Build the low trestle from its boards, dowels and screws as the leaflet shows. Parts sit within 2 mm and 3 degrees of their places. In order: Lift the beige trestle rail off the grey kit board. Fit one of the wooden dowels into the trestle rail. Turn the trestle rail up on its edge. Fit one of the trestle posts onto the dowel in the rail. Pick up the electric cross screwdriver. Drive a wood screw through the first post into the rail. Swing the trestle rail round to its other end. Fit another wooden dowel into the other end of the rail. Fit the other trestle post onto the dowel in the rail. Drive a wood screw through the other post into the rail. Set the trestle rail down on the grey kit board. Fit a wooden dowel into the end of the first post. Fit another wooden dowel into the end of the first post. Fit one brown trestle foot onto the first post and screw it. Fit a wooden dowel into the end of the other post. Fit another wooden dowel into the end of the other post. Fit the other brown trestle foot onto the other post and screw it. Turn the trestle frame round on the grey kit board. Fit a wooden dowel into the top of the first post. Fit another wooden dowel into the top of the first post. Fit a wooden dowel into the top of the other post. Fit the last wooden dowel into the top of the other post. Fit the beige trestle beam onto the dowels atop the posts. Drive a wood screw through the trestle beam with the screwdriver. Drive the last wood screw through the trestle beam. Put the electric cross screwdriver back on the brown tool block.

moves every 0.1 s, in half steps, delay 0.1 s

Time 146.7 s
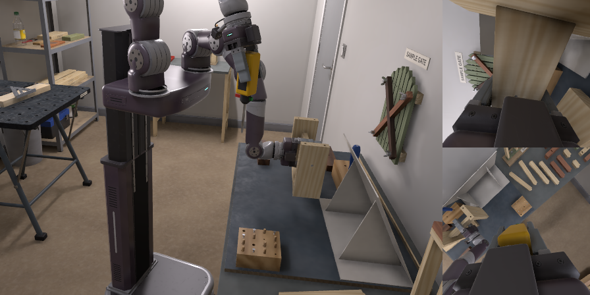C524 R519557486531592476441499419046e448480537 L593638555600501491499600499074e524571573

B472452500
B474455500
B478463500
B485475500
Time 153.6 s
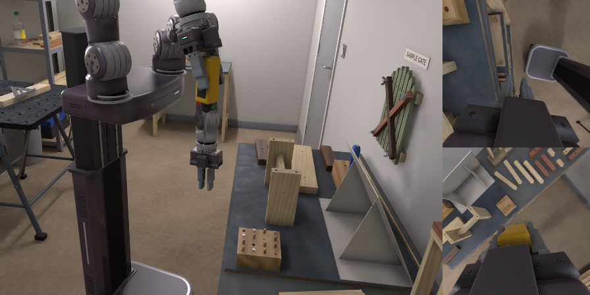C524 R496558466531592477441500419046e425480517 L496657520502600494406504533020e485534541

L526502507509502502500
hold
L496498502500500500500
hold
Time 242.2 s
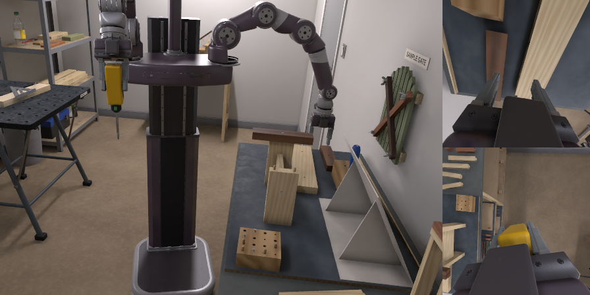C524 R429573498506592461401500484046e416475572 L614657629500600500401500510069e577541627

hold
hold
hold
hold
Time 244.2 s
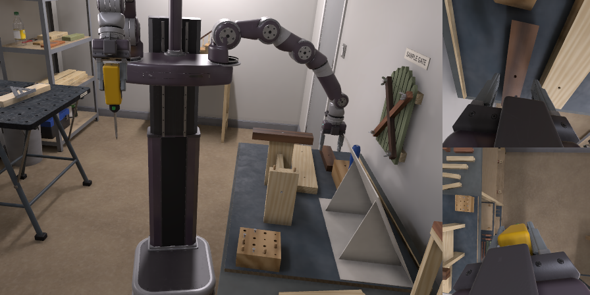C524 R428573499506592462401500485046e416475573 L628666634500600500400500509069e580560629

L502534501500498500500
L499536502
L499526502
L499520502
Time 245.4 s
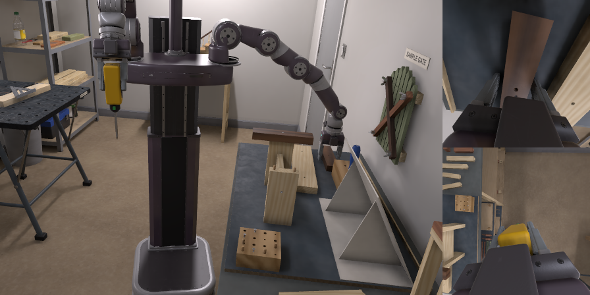C524 R428573499506592462401500485046e416475574 L629679634500600500400500508069e577576629

L499498502500500500460
L497500503500500500460
L499498502500500500490
L499498502500500500490
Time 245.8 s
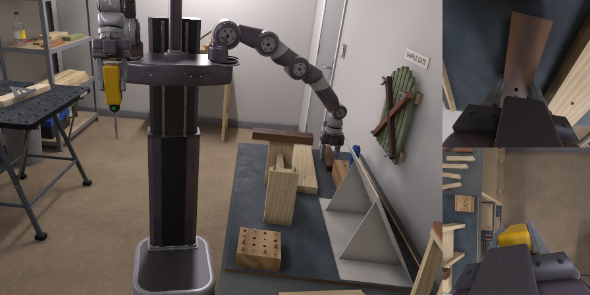C524 R428573499506592462401500485046e416475573 L629679634500600500400500508049e577576629

L499498502500500500490
hold
hold
hold
hold
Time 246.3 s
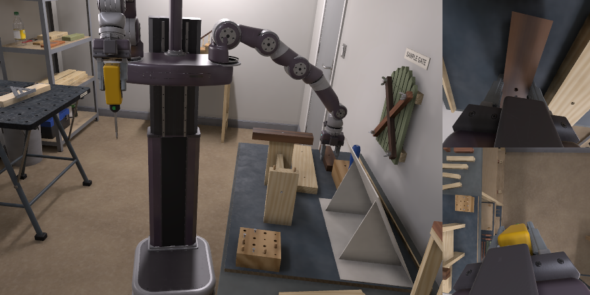C524 R428573499506592462401500485046e416475574 L629679634500600500400500508049e577576629

L499480502
L497460503
L499438507
L495422512500504500500
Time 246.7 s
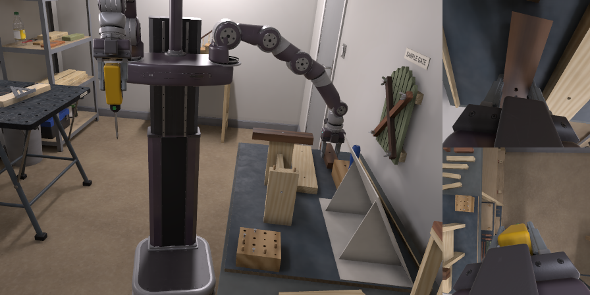C524 R429573499506592462401500485046e416475574 L629674635500600500400500508049e578571629

L498400506500512500500
L498384490500518500500
L499382462500526500500
L497390436500530503500
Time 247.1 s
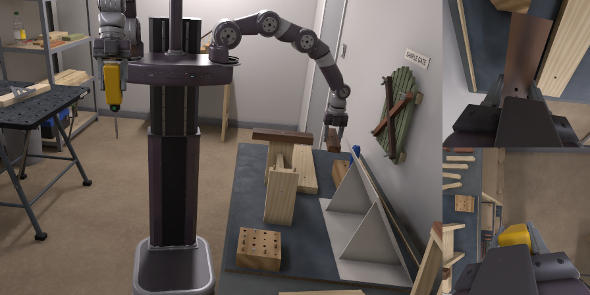C524 R428573499506592461401500485046e416475573 L629653634501600500402501517049e580549629

L492402415500534503500
L488412404499536502500
L479420399499536502500
L474426397499536502500
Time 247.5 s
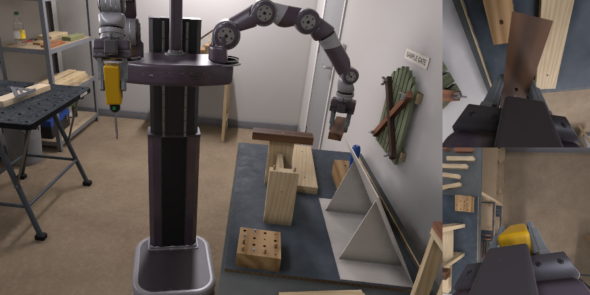C524 R428573499506592462401500485046e416475574 L627634616500600501409500541049e578531619

L466432393499536502500
L461436393499536502500
L454442392500536500500
L448446393500536500500
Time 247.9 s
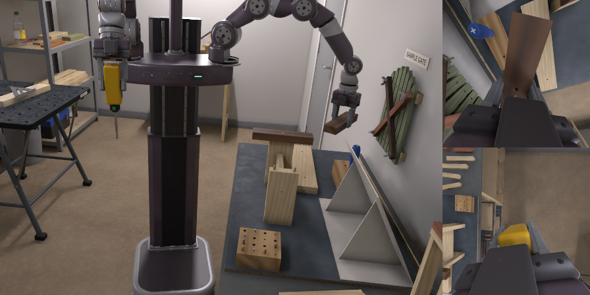C524 R428573499506592462401500485046e416475574 L621621593500600501422500563049e572518607

L442452393499536502500
L435454395499536502500
L430458398499536502500
L426462400499536502500
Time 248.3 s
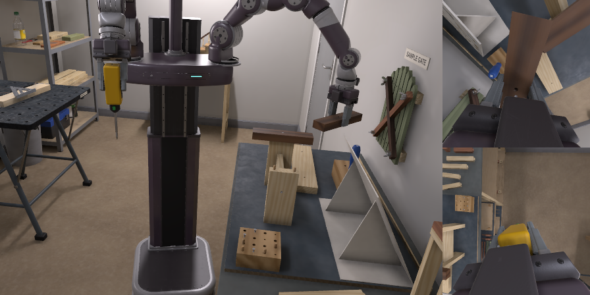C524 R428573499506592462401500485046e416475574 L609612571501600501441499581049e563510595

L419466402499536502500
L415470403497536500500
L412476406497536500500
L409482409499536502500
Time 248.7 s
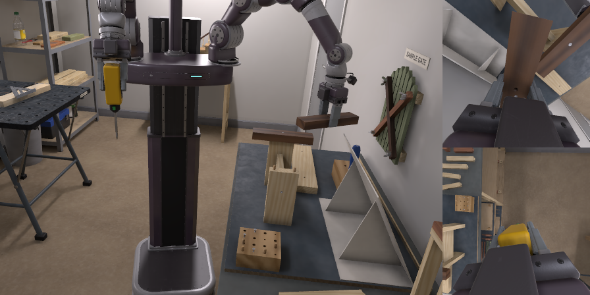C524 R428573499506592462401500485046e416475574 L592606550501600500464500593049e553504584

L405488411499534502500
L401496413499534502500
L401508416499534502500
L404522418499534502500
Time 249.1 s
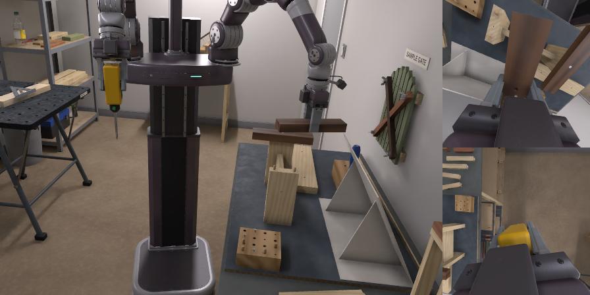C524 R428573499506592462401500485046e416475574 L573605531500600501488499599049e542503575

L416540420499530502500
L430556425499524502500
L454562441497516500500
L475556456497508500500
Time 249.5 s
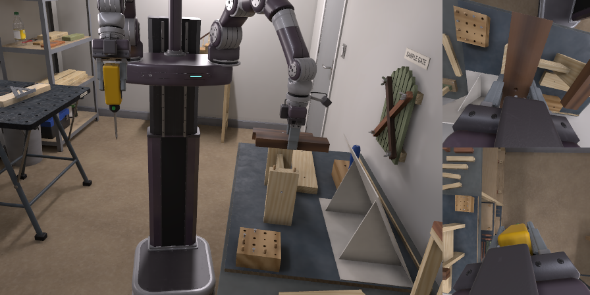C524 R428573499506592462401500485046e416475574 L557615515500600501508499600049e534511563

L488538474
L495520488498502499500
L498506496
hold
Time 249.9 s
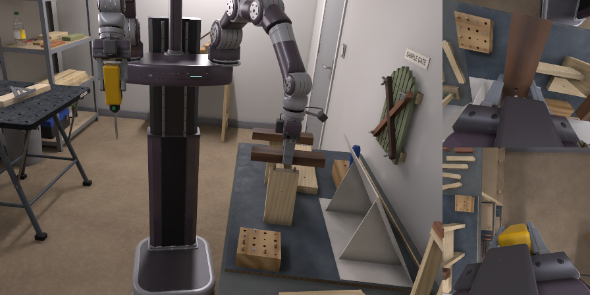C524 R428573499506592462401500485046e416475574 L556622509500600500510500599049e533520558

hold
hold
L497512503500500503500
L496524505
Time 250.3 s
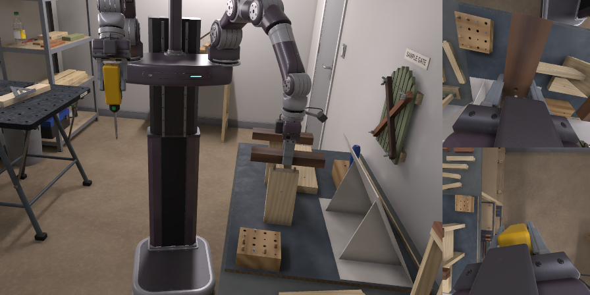C524 R428573499506592462401500485046e416475574 L556623509500600500510500599049e533521557

L498522506500498503500
L499512504
L497510503
L497508503
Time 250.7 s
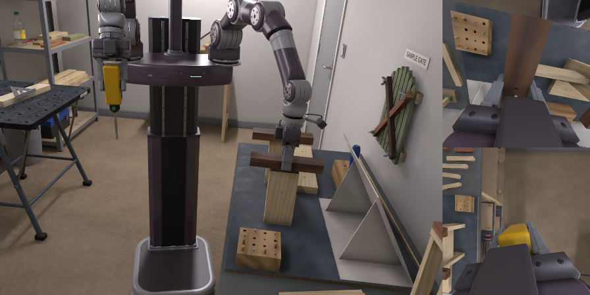C524 R428573499506592462401500485046e416475574 L555628509498600501509500600049e534524556

hold
hold
hold
L499506504
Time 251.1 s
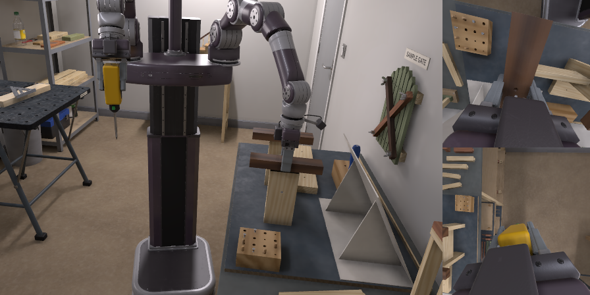C524 R428573499506592462401500485046e416475574 L555628509499600500510500600049e534525556

R500496503 L499512504
L499516504
L499518504
L499522504
